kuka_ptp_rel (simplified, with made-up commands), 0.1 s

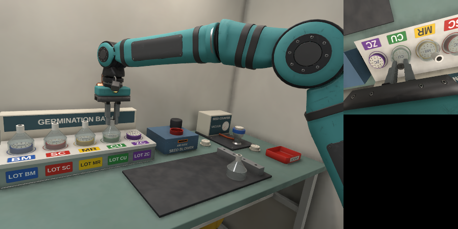R joints -21 25 72 0 82 23, 854 303 141, 0 0 -100, 4 100 0, 17. Base. Camera 138 582 354, 78 -59 -22, -58 -81 9

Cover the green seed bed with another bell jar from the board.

PTP_REL {A1 -0.01, A2 0.02, A3 -0.07, A4 -0.03, A5 0.11, A6 0.01}
GRIP(34.0)
